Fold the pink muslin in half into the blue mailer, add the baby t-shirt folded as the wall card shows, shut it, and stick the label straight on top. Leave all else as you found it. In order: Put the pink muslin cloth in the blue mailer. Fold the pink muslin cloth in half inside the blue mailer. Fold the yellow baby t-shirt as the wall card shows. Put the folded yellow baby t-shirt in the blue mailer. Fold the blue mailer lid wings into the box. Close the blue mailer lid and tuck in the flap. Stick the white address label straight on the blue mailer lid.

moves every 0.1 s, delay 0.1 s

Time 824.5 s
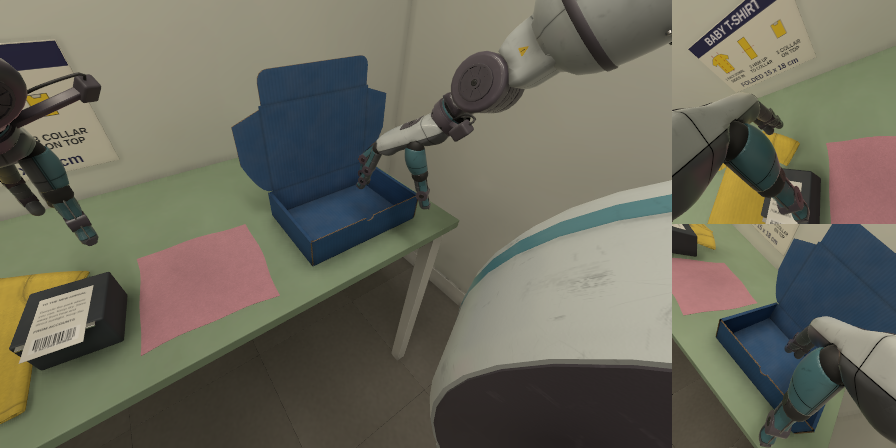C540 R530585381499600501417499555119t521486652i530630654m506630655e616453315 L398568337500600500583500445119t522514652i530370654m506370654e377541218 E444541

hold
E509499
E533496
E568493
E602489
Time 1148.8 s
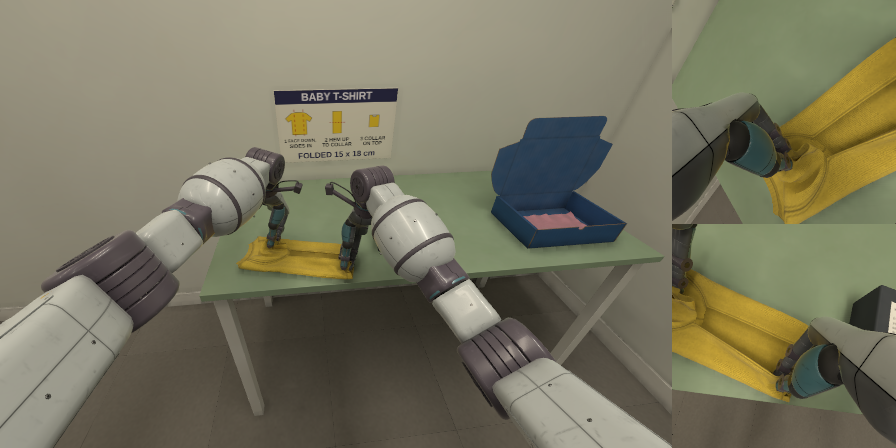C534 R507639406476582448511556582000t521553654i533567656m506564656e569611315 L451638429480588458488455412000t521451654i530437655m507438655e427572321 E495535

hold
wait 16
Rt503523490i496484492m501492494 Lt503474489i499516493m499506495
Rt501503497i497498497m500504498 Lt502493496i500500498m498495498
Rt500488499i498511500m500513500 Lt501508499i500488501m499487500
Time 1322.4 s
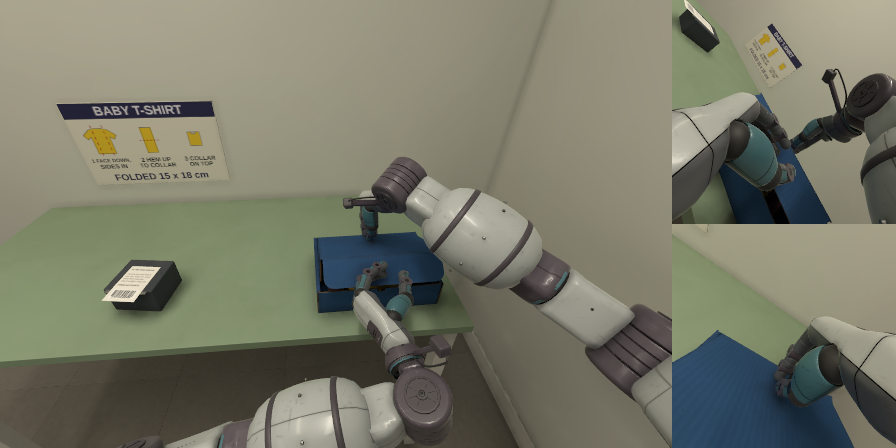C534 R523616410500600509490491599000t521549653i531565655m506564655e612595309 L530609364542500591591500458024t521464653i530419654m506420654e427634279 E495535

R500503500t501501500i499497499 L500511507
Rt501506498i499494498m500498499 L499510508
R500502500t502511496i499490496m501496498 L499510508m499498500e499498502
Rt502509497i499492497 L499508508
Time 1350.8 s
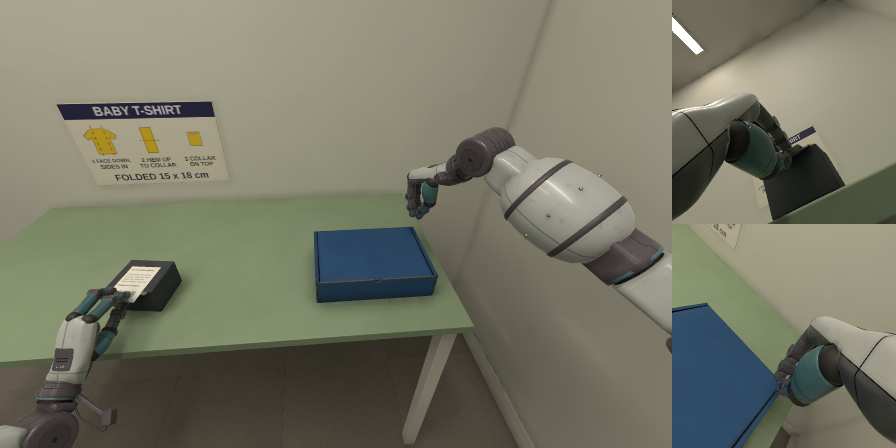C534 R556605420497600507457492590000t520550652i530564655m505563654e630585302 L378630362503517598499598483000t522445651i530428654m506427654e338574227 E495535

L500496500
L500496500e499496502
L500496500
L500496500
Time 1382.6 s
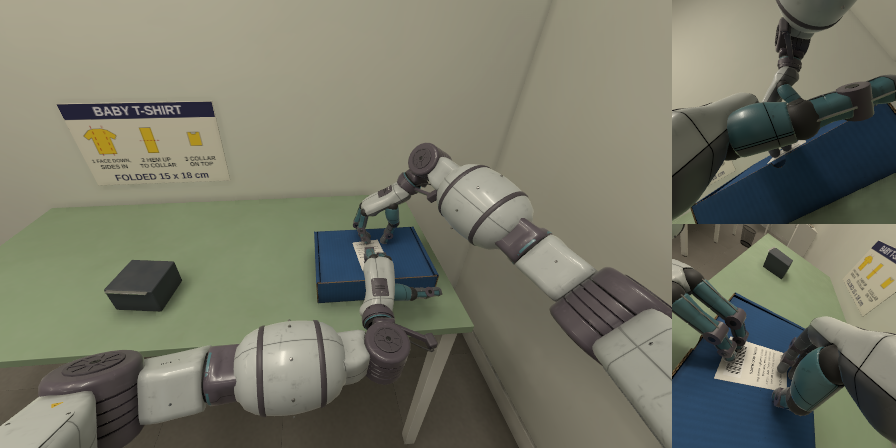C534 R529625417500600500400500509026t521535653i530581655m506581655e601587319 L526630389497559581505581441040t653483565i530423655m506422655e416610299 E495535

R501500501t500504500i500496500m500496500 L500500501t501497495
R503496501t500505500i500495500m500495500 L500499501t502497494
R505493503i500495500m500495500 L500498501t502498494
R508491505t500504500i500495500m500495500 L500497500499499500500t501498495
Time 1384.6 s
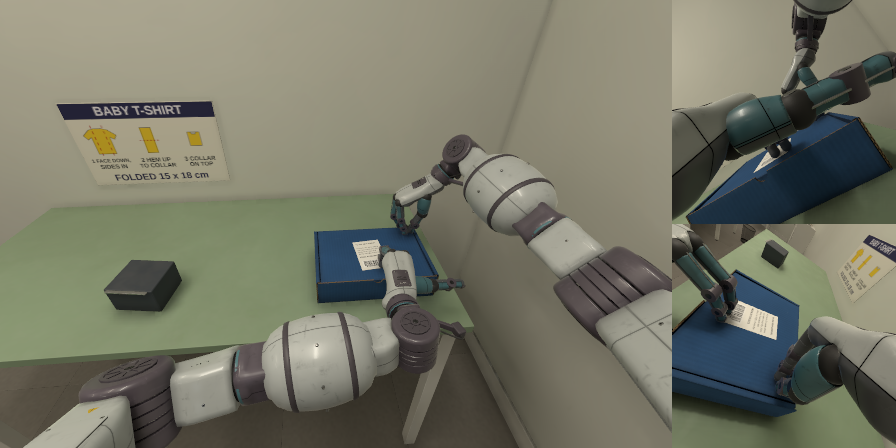C534 R553624428500600500400500509000t521550653i530565655m506563654e602580322 L535629387493569572507572431033t656476552i530423655m506423655e428614299 E495535

L500500500
R500502500
R500504500i500497499
R500506500
R500507500t501503499
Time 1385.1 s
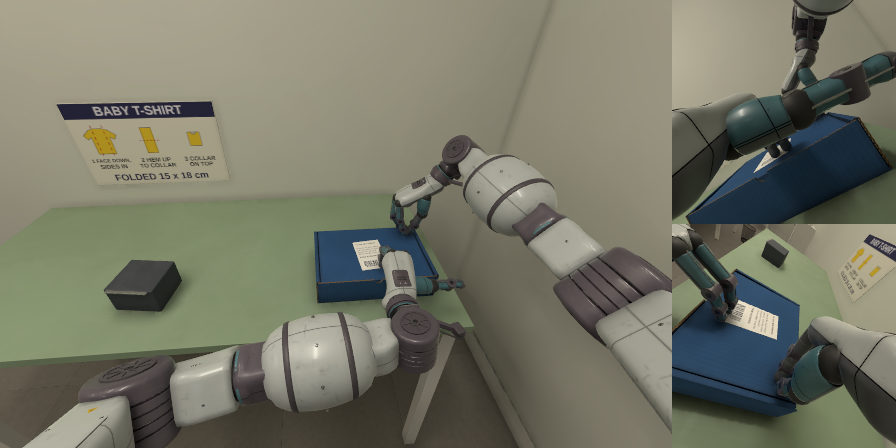C534 R553625428500600500400500509000t521550653i530565655m506563654e601580322 L535629387493569572507572431033t656476552i530423655m506423655e428614299 E495535

R500508500t501508498i499494498m500498499
Rt502513495i499490496m500497498
R500507500
Rt502512496
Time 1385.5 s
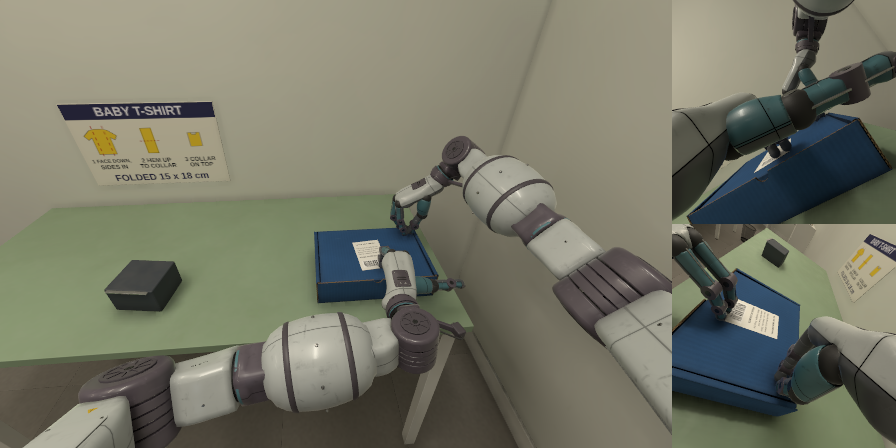C534 R553625428500600500400500509000t521551652i530564654m506562653e601580323 L535629388493569572507572431033t656476552i530423655m506423655e428614300 E495535

R500507500
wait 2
L500501501
L500502501
L500503501
L500503501
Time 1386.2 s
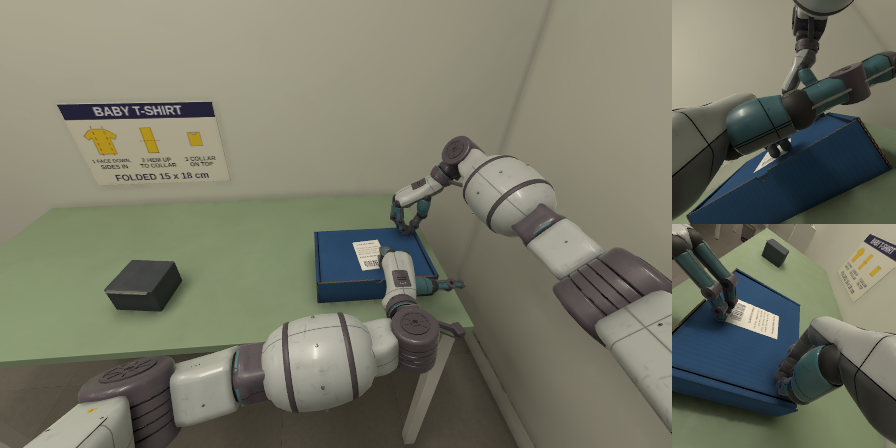C534 R553625428500600500400500509000t520551652i530563654m505562653e601580323 L535629388493569572507572431033t656476552i530423655m506423655e428614300 E495535

hold
R500508501 L498503503
L496504505
L496504508
L496504512499500500500
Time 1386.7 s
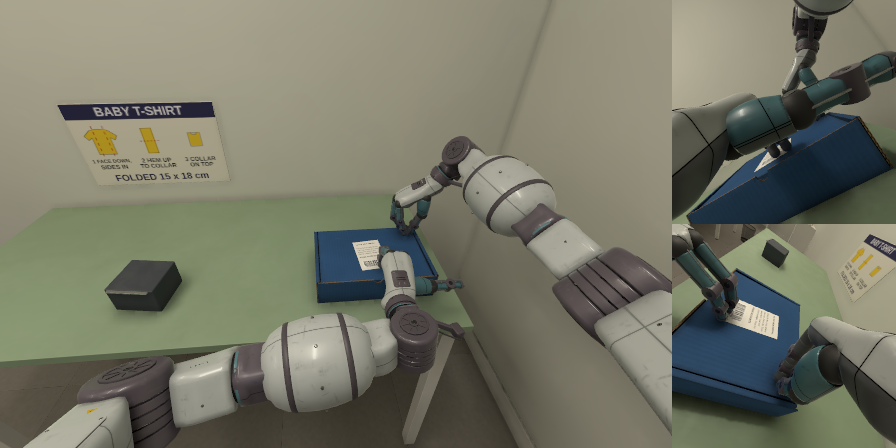C534 R553625429500600500400500509000t520551652i530563654m505562653e601580323 L534630388493569572507572431033t656476552i530423655m506422655e427614300 E495535

L497504515
L497504516
L497505516
L496505516
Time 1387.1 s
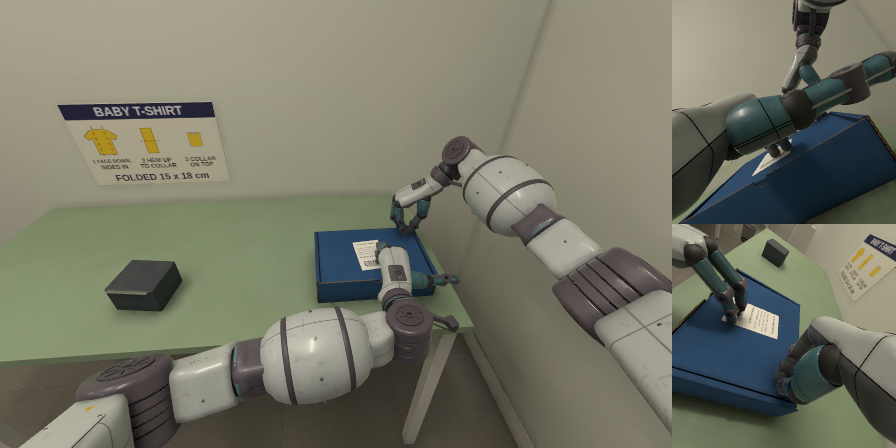C534 R553625429500600500400500509000t520551652i530563654m505562653e601580323 L533629393493569572507572431033t656476552i530423655m506422655e428614301 E495535

L496505516
L497505516m500501500
L497505517
L497505517
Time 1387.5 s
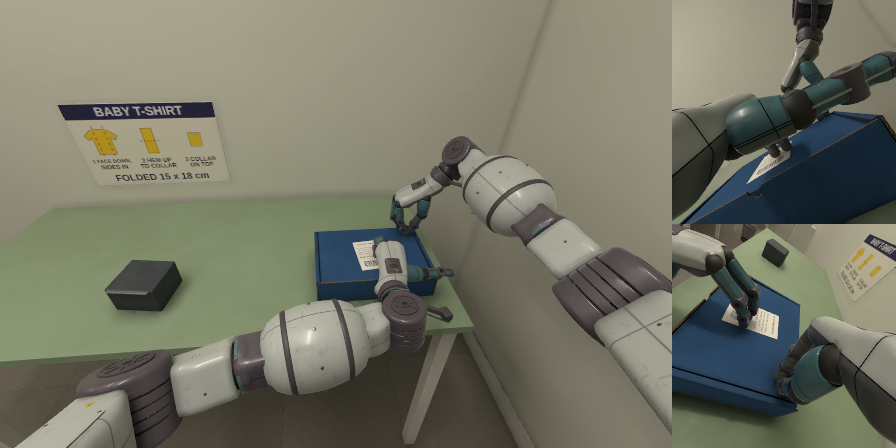C534 R553625429500600500400500509000t520551652i530563654m505562653e601580323 L532629399493569572507572431033t656476552i530423655m506422655e428612302 E495535

L497505517
L497505516
L497505516m500501500
L496505517
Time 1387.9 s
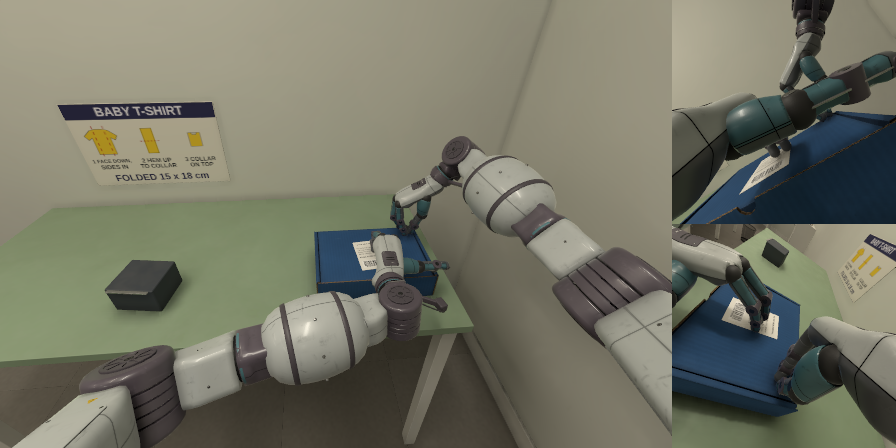C534 R553625429500600500400500509000t520551652i530563654m505562653e601580323 L531629404493569572507572431033t656476552i530423655m506422654e429611303 E495535

L496505517
L496505516
L496505515
L497505514
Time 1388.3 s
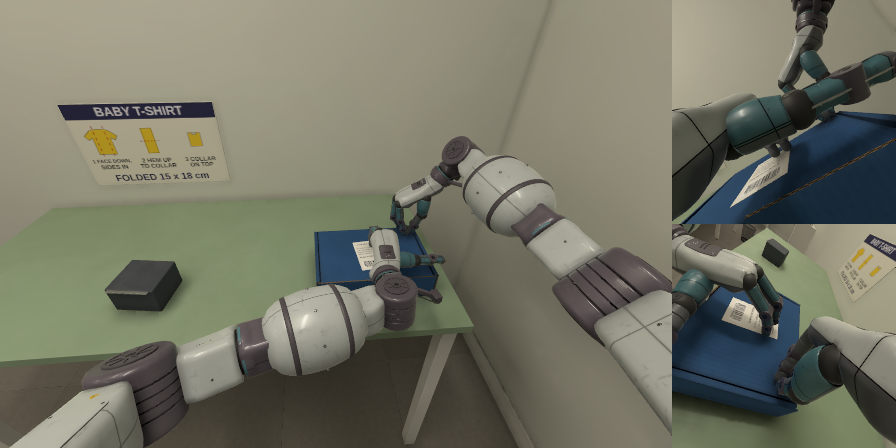C534 R553625429500600500400500509000t520551652i530563654m505562653e601580323 L530629409493569572506572431033t656476552i530423655m506422654e430610304 E495535

L498505511
L498505508
hold
L499506504
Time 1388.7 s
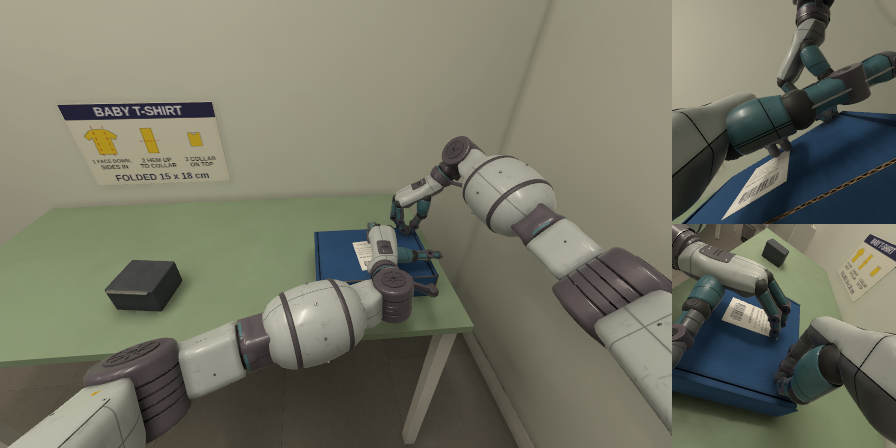C534 R553625429500600500400500509000t520551652i530563654m505562653e601580323 L529629413493569572507572431033t656476552i530423655m506422654e430609304 E495535

L499506503
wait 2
L497506502499500501500
L496506501499500502500
L494506501498500503500
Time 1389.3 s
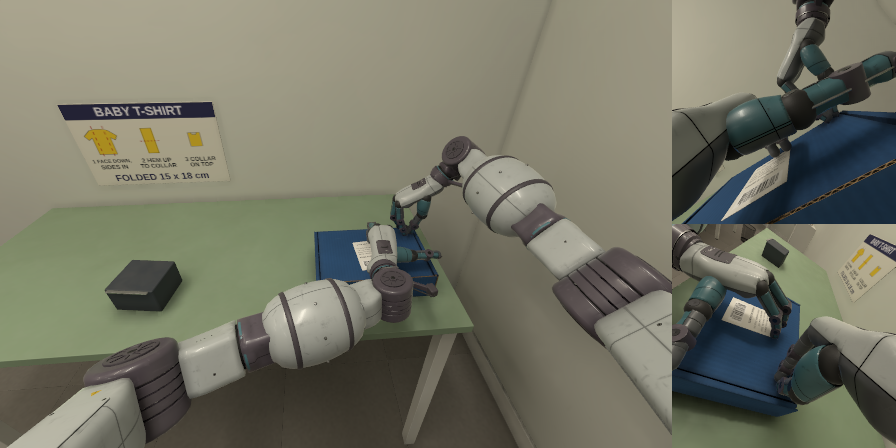C534 R553625428500600500400500509000t520551652i530563654m505562653e601580323 L529629413492569572505572431034t656476552i530423655m506421655e430609304 E495535

L495505498498500503500
L497505493
L500505489
L501505487
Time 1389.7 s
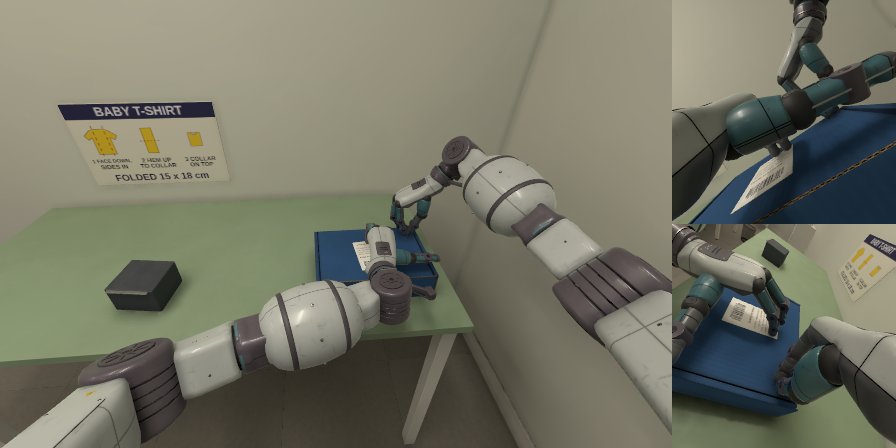C534 R553625428500600500400500509000t520551652i530563654m505561653e601580323 L528629410490569571503572431035t656476552i530422655m505420655e428610304 E495535

L502505486
L503505486m500503499
L503505486
L503505486
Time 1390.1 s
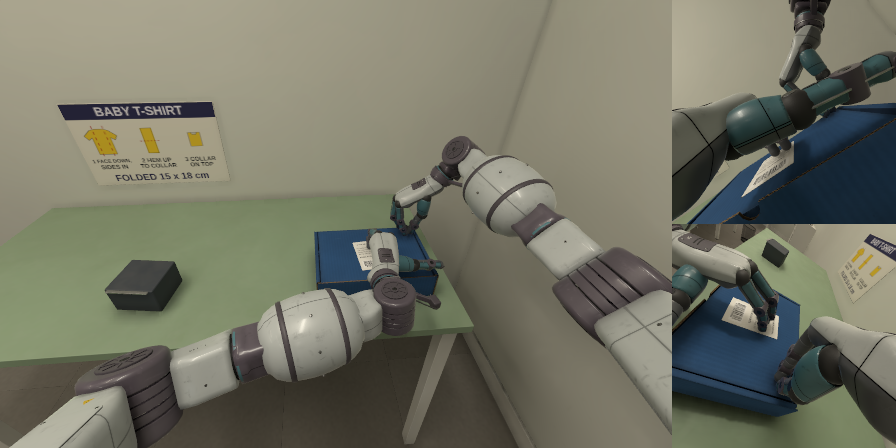C534 R553625428500600500400500509000t520551652i530563654m505561653e601580323 L529630405491569571504572431035t656476552i530421655m505420656e428611302 E495535

L502505486
L503505486m500503499
L503505487
L503505486
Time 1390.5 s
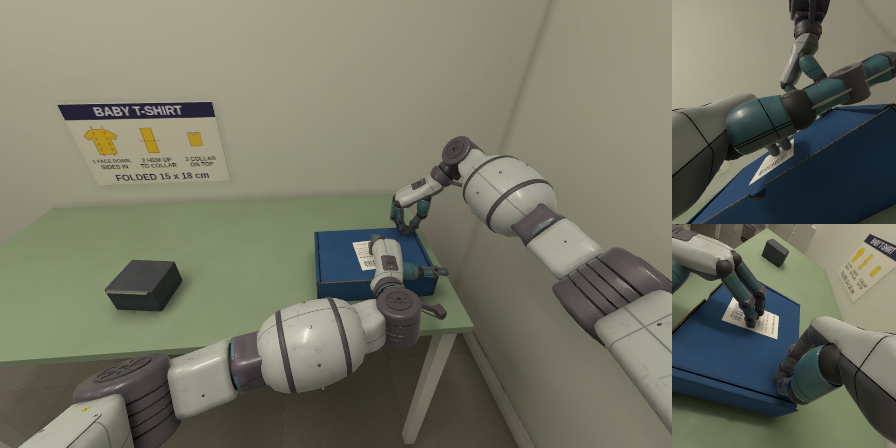C534 R553625428500600500400500509000t520551652i530563654m505561653e601580323 L530630399491569571503572431036t656476552i530421655m505419656e427614300 E495535

L502505486
L502505486
L502505487
L502505488
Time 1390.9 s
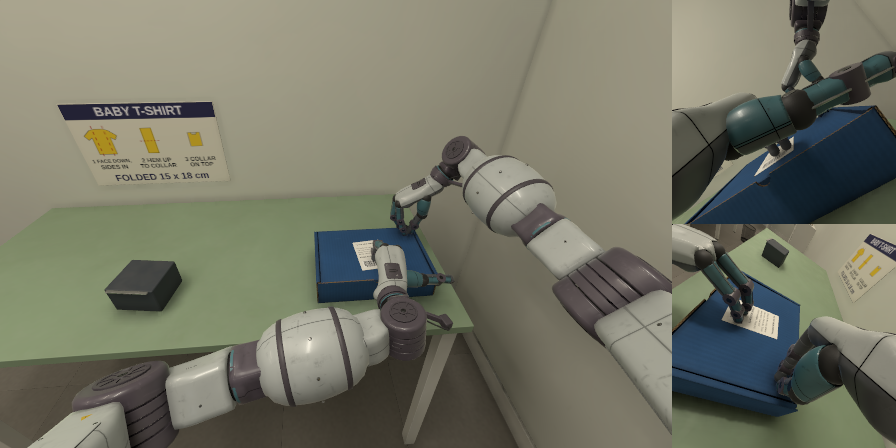C534 R553625428500600500400500509000t520551652i530563654m505561653e601580323 L531630392491569571504572431036t656476552i530421655m505419656e427616298 E495535

L502506489i500502500
L502506492
L501505495
L501505497
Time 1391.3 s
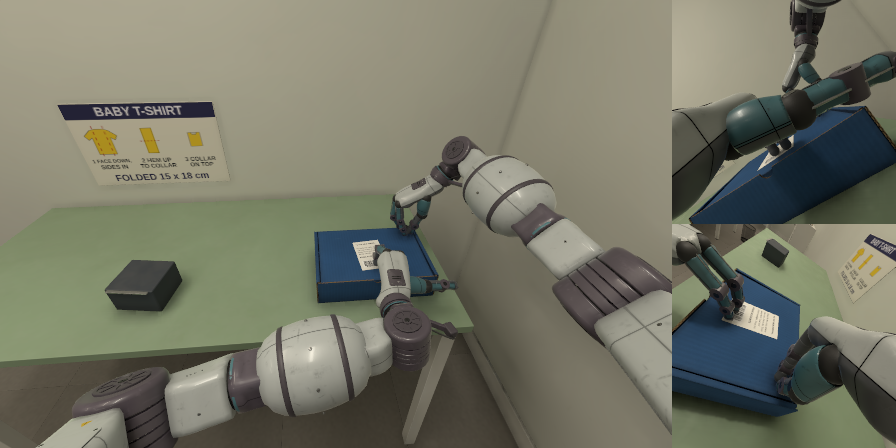C534 R553625428500600500400500509000t520551652i530563654m505561653e601580323 L532630389491569571504572431037t656476552i530420656m505418656e427618297 E495535

hold
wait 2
L498505500
L496505500
L493506499499500499500
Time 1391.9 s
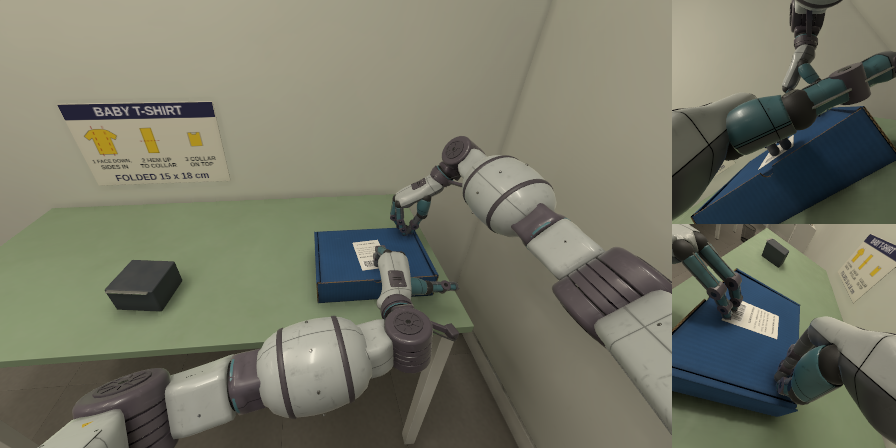C534 R553625428500600500400500509000t520551652i530563654m505562653e601580323 L531630388490569571504572431037t656476552i530420656m505418656e426618296 E495535

L489506499
L488506501499500499500
L489506504499500499500
L492506509
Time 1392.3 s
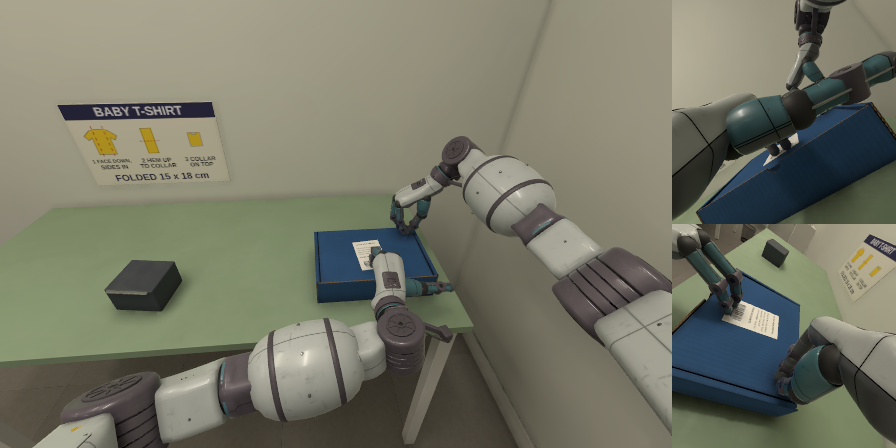C534 R553625429500600500400500509000t520551652i530563654m505562653e601580323 L528630388492569572504572431036t656476552i530421655m505419655e422618295 E495535

L494507514i500501499
L495507517m500502500
L496507517m500502500
L496507517
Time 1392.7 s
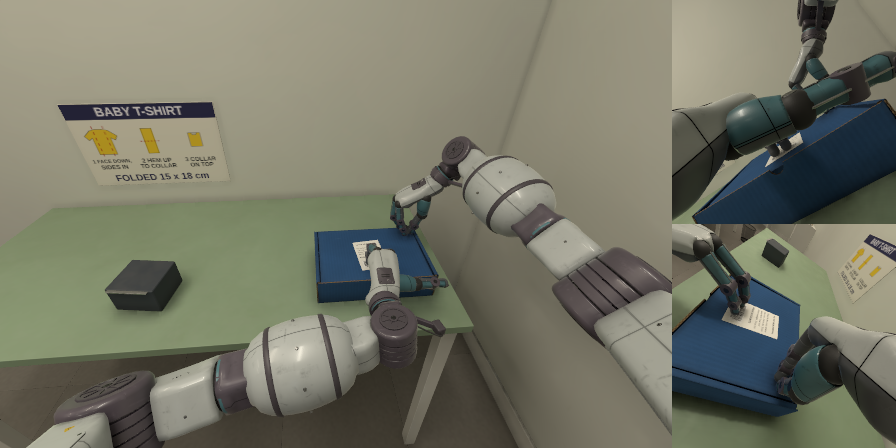C534 R553625429500600500400500509000t520551652i530563654m505562653e601580323 L526630392492569572504572431035t656476552i530422654m505420655e422617296 E495535

R500509501 L496507517
L496507518
L496507518
L496507518
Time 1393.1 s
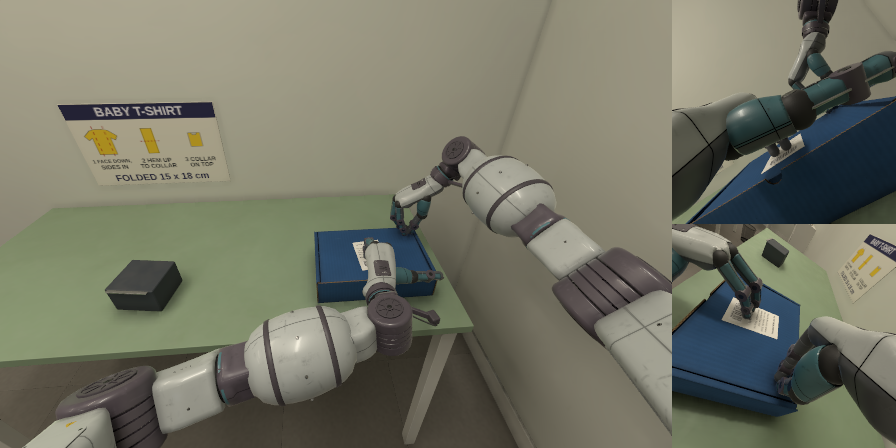C534 R553625429500600500400500509000t520551652i530563654m505562653e601580323 L525630398492569572504572431035t656476552i530422654m505420655e423616297 E495535

L496507518
L496507518
L496507518
L496507517
